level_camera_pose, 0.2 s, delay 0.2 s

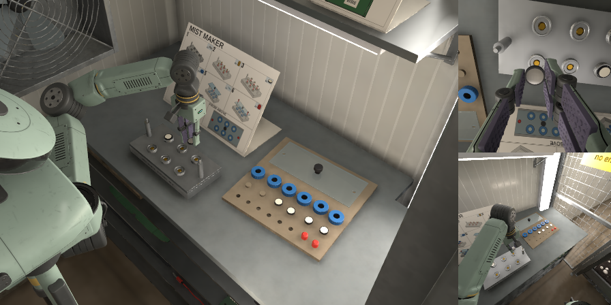R -112 918 971, 1 100 0, -78 1 62, 23. Camera 1074, 0 71 70, 100 0 0
R472730493501600500422501562023

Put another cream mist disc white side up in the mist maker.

R446735505500600500422500562017
